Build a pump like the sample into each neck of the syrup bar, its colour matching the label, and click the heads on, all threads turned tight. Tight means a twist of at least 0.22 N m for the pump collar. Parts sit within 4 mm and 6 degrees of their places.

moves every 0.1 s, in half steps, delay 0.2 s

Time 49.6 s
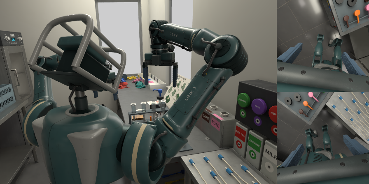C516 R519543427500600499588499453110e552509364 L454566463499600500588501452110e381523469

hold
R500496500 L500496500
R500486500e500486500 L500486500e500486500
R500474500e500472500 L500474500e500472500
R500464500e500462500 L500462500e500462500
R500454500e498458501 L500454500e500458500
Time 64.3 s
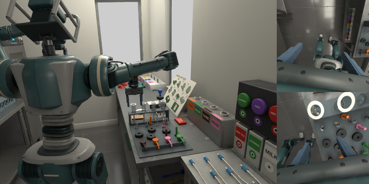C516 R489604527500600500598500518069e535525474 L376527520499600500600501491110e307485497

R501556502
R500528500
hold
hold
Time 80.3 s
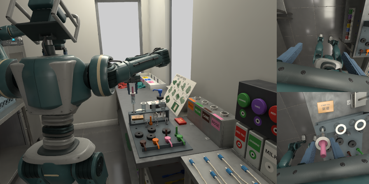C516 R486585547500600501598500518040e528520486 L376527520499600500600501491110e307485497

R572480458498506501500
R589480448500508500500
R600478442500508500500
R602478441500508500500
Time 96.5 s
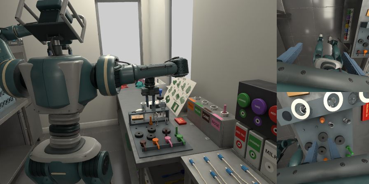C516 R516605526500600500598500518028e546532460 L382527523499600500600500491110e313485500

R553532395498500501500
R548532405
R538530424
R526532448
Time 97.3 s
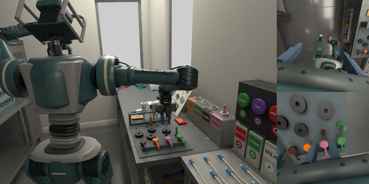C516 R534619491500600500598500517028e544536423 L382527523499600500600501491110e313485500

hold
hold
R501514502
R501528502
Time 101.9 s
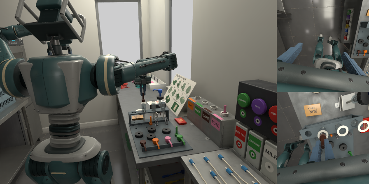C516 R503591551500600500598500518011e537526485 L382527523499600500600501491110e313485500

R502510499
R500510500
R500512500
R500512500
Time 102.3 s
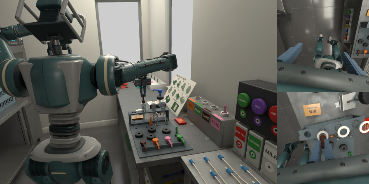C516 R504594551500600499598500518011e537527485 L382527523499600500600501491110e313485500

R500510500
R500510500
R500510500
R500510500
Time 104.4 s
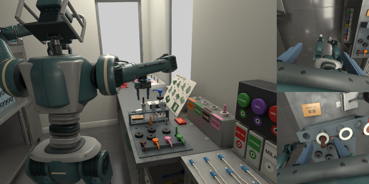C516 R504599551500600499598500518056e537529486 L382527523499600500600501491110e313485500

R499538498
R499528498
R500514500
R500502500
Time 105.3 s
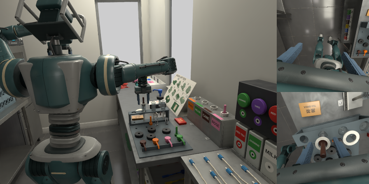C516 R503607550500600499598500518056e536532487 L382527523499600500600501491110e313485500

hold
hold
hold
hold
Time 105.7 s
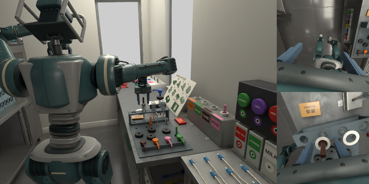C516 R503607550500600500598500518055e536532486 L382527523499600500600501491110e313485500

hold
R500486500
R500464500e502480495
R500434500
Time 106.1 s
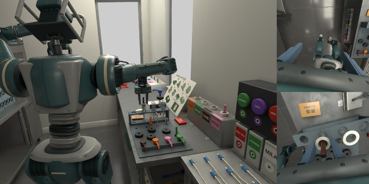C516 R503607550500600500598500518040e536532486 L382527523499600500600501491110e313485500

R500406500
R501402497498500501500
R507420495
R517446489
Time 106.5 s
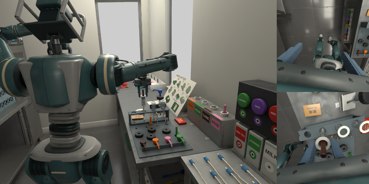C516 R504591551500600500598500518040e537527485 L382527523499600500600501491110e313484500

R529468481
R550478467
R573482454
R590480443
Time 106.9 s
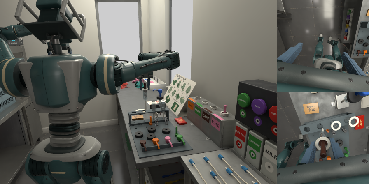C516 R508580547500600500598500518040e539524480 L382527523499600500600501491110e313484500

R600480435
R603482432
R602482435500500500500
R604480434
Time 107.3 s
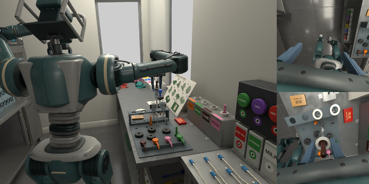C516 R529576534500600500598500518040e545526464 L382527523499600500600501491110e313484500

R604480434
R605482431
R602482435
R602480435
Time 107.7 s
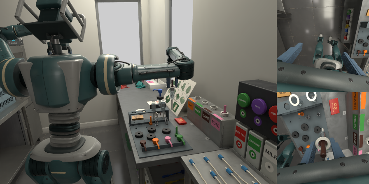C516 R552571520500600500598500518040e548530448 L382527523499600500600500491110e313484500

R604480434e498514471
R600482435500500500500e498512484
R599482438e499506492
R582484446e500498500
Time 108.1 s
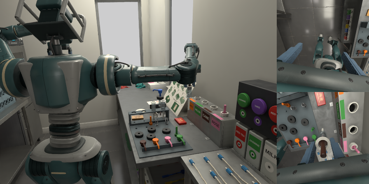C516 R575567505500600500598500518040e547533439 L382528523499600500600501491110e313485500

R560488461e500496504
R538492477e500496506
R515496494e500498504
Re501500502
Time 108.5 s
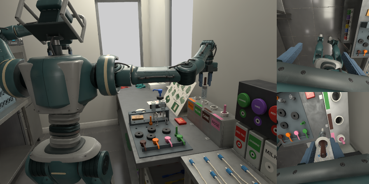C516 R591564494499600500598501518040e547533438 L382527523499600500600501491110e313485500

hold
hold
R500500500
B501500500
B509503500
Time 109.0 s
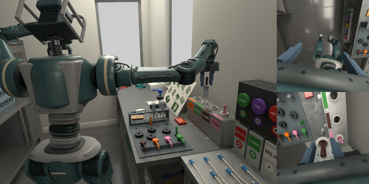C516 R592564494500600500598500518040e547533439 L382527523499600500600501491110e313485500

B524507500
B538510500
B546511500
B544511500
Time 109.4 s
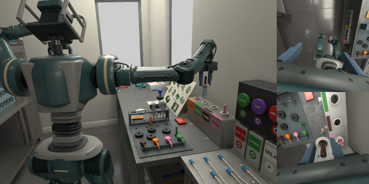C516 R591564500500600501598500518040e546533443 L381527529499600500600501491110e312485504

B534509500
B518505500
hold
hold
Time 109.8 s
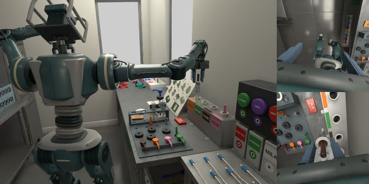C516 R587564519500600500598500518040e543533462 L378528548499600499600500491110e309485523

hold
hold
hold
hold
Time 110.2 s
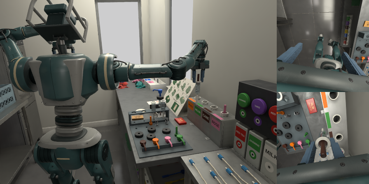C516 R588564518500600500598500518040e543533463 L378527547499600500600501491110e309485524

hold
R514496491
R529490481
R546482470
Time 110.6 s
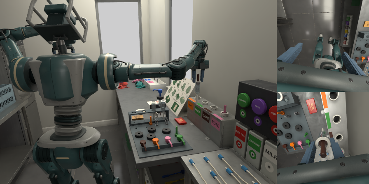C516 R588564518500600500598500518040e543533463 L378527547499600500600501491110e309485524

R562478460
R569482455
R565486457
R551492466
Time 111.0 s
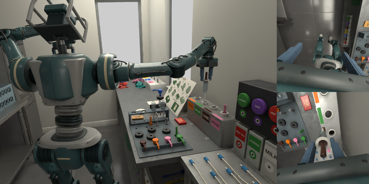C516 R600560511500600500598500518040e543531467 L378527547499600500600501491110e309485524

R534498477
R519500487
hold
hold
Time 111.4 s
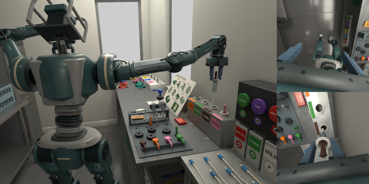C516 R609559504500600500598500518040e543526477 L378527547499600500600501491110e309485524

hold
R503520501
R505542502
R505562502
R501574502
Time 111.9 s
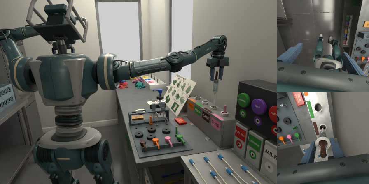C516 R610560504500600500598500518040e543526477 L378527547499600500600501491110e309485524

R500566500
R499548498
R500524500
R500508500
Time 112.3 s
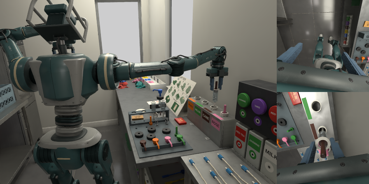C516 R610575504500600499598500518040e543531472 L378527547499600500600501491110e309485524

hold
hold
R498512501
R496528501
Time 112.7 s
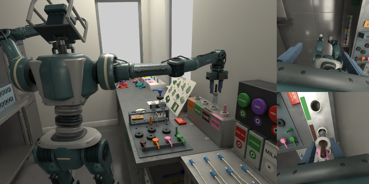C516 R610578504500600500598500518040e543532471 L378527547499600500600501491110e309485524

R496544500
R499554498
R500556500
R501556502
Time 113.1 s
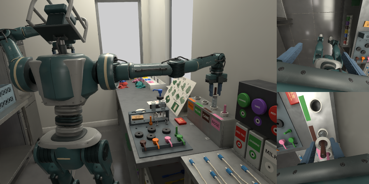C516 R610584504500600500598500518040e543533469 L378527547499600500600501491110e309485524

R500552500
R500542500
R500524500
hold
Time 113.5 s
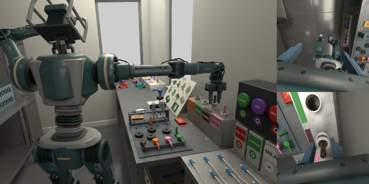C516 R610597504500600500598500518040e543534470 L378527547499600500600501491110e309485524

hold
hold
R500500500500500500512
hold
hold
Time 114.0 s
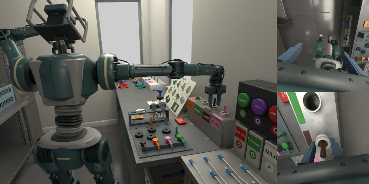C516 R610600504500600500598500518040e543535471 L378527547499600500600501491110e309485524

hold
hold
hold
hold
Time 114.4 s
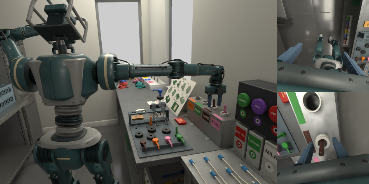C516 R610600504500600500598500518052e543535471 L378527547499600500600501491110e309485524

hold
R500476500
R496450501
R483436506
R470434511
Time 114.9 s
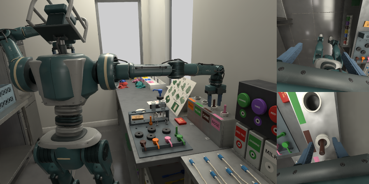C516 R610598504500600500598500518052e543534470 L378527547499600500600501491110e309485524

R462450512
R456474514e495506463 Le500500500
R444498521
R429518528
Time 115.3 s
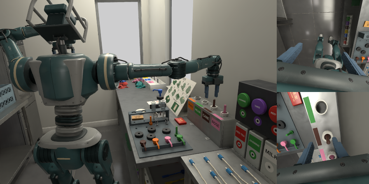C516 R604585506500600500598500518052e543533463 L378527547499600500600501491110e309485524

R412536533
R398548536
R392552538
R391552540
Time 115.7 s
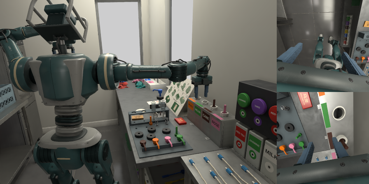C516 R588588512501600500598499518052e542534454 L378527547499600500600501491110e309485524

R393552540e497504499
R391554540500500500500e502504510
R394552541e505500519
R391552540e507500536
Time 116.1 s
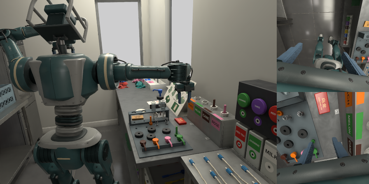C516 R565599520500600500598500518052e541534450 L378527547499600500600501491110e309485524

R391552540
R397552538
R409548531
R429542526
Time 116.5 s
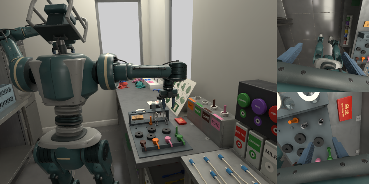C516 R541610529501600500598499518052e542534457 L378527547499600500600501491110e309485524

R459540515
R481538507
R496522501
R500508500
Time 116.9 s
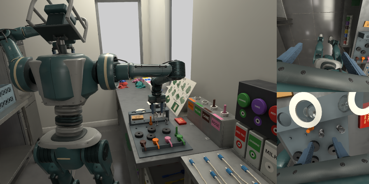C516 R525620534500600500598500518052e543535469 L378527547499600500600501491110e309485524

R500500500
hold
R500502500500500500480
R500514500
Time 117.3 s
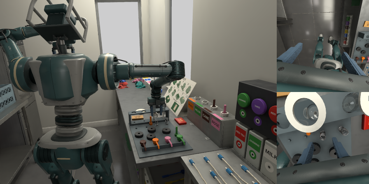C516 R524623535500600500598500518052e543536470 L378527547499600500600501491110e309485524

R500526500
R500534500
R501536502
R500532500
